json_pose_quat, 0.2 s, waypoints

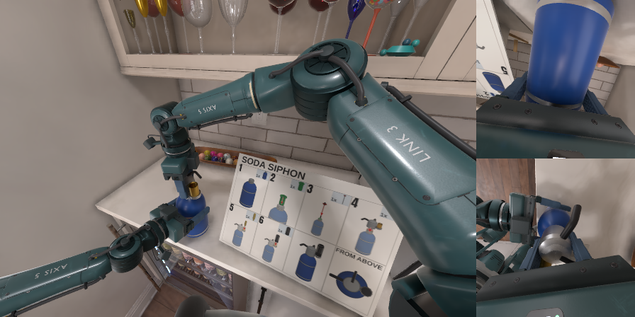R 481 45 197, 0 0 -100, 95 -30 0, 51. L 490 38 106, 69 -69 -21, 71 70 1, 90. Base. Camera 115 -20 528, 81 -19 -56, -23 -97 0
{"right": {"position": [0.481, 0.045, 0.197], "rotation": [0.000, 0.806, 0.592, -0.002], "gripper": 0.051}, "left": {"position": [0.490, 0.038, 0.106], "rotation": [0.581, 0.301, 0.717, -0.240], "gripper": 0.090}, "base": [0.000, 0.000, 0.000]}

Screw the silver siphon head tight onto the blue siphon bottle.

{"right": {"position": [0.479, 0.044, 0.193], "rotation": [-0.001, 0.924, 0.383, -0.008], "gripper": 0.040}, "left": {"rotation": [0.580, 0.302, 0.717, -0.241], "gripper": 0.075}}
